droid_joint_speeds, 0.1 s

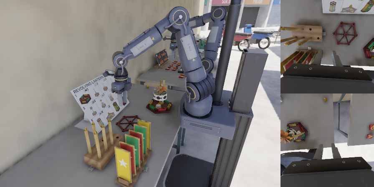R joints 14 -4 2 106 -20 74 -7, 340 -350 1148, 0 0 -100, 0 -100 0, 28. L joints -38 31 -75 101 16 59 -41, 412 365 1061, 0 0 -100, -4 -100 0, 32. Torso joints 585. Base. Camera 8 988 1460, 40 -81 -43, -90 -43 -2

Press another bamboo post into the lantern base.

[0.00, 0.00, 0.00, 0.00, 0.00, 0.00, 0.00, 0.75, 0.87, 0.13, 0.31, -0.51, 0.07, 0.18, -0.36, 0.71, 0.000, 0.000, 0.000, 0.00]
